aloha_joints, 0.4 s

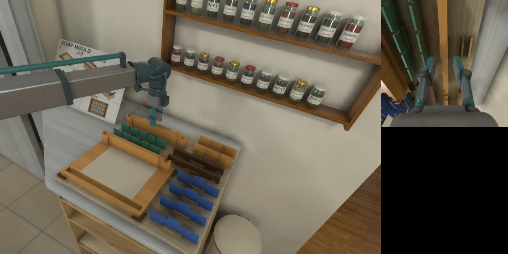R joints 27 91 186 181 0 -91 63, 787 -375 98, 0 0 -100, 100 0 0, 36. Torso joints 615. Camera 142 -755 639, 76 26 -60, 42 -90 13
[0.470, 1.596, 0.186, 0.181, -0.001, -1.595, 1.104, 0.37, 0.615]

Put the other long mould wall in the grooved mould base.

[0.471, 1.550, 0.186, 0.181, -0.001, -1.549, 1.104, 0.37, 0.615]
